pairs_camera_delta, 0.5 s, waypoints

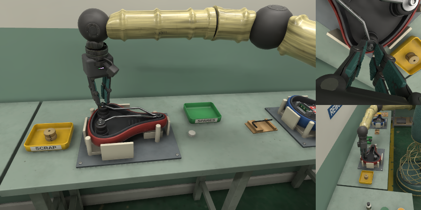R -191 -29 712, -9 80 59, -85 25 -47, 18. Camera 511, 5 -83 -56

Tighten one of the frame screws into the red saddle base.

position x=-6 y=+7 z=-6 rotation rx=+3.1 ry=-36.9 rz=-24.3
